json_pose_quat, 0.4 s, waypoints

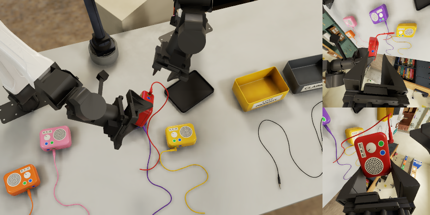R 366 -31 204, 42 75 -50, -11 59 80, 65. L 314 54 259, 16 -54 -83, 66 68 -32, 38. Camera 746 -201 1041, -40 23 -89, 49 87 1
{"right": {"position": [0.366, -0.031, 0.204], "rotation": [0.220, 0.050, 0.865, 0.449], "gripper": 0.065}, "left": {"position": [0.314, 0.054, 0.259], "rotation": [0.172, 0.321, 0.901, -0.237], "gripper": 0.038}}

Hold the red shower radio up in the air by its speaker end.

{"right": {"position": [0.367, -0.029, 0.207], "rotation": [0.223, 0.044, 0.862, 0.453], "gripper": 0.055}, "left": {"rotation": [0.175, 0.316, 0.902, -0.236]}}
